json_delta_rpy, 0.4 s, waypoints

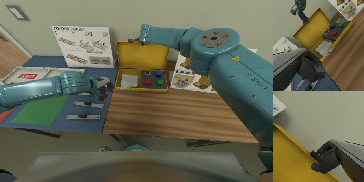R 779 -45 237, 47 -3 -88, 88 -5 47, 26, tips 15 26 124, 21 67 125, 4 67 125. L 426 160 131, 0 0 -100, -96 27 0, 21, tips 15 -29 124, 21 -65 125, 4 -65 125. Base. Head 0 55. Camera 139 0 555, 57 0 -82, 0 -100 0

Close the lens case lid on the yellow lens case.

{"right": {"position": {"x": -40.4, "y": 2.5, "z": 9.9}, "thumb": {"thumb_x": 0.1, "thumb_y": 0.5, "thumb_z": 0.0}, "index": {"index_x": 0.0, "index_y": -0.5, "index_z": 0.0}}, "left": {"position": {"x": -0.7, "y": 0.2, "z": -0.2}, "thumb": {"thumb_x": -0.1, "thumb_y": -0.3, "thumb_z": 0.4}, "index": {"index_x": 0.0, "index_y": -0.2, "index_z": 0.1}, "middle": {"middle_x": 0.0, "middle_y": 0.4, "middle_z": 0.1}}, "base": {"forward": 0.0, "left": 0.1, "turn_left": 0.0}, "head": {"pan": 0.1, "tilt": 0.0}}
